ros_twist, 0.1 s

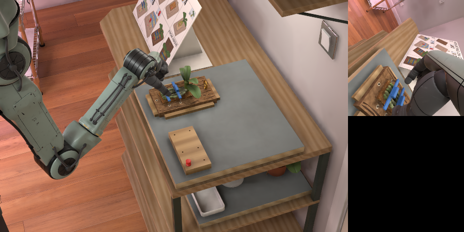R 588 105 115, 47 -18 -86, 34 94 -2, 36, tips 21 18 149, 20 94 151, 8 53 90, -13 48 80. Base. Camera -204 -1039 1372, 41 57 -71, 79 -62 -4

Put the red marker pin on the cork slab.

twist: {linear: {x: -0.062, y: -0.139, z: 0.014}, angular: {x: 0.04, y: -0.06, z: 0.00}}
gripper: {position: 0.034}
thumb: {thumb_x: -0.008, thumb_y: 0.010, thumb_z: 0.004}
index: {index_x: 0.000, index_y: 0.000, index_z: 0.000}
middle: {middle_x: 0.000, middle_y: 0.000, middle_z: 0.000}
ring: {ring_x: 0.000, ring_y: 0.000, ring_z: 0.000}
cmd_vel: {linear: {x: 0.000, y: 0.000}, angular: {z: 0.00}}
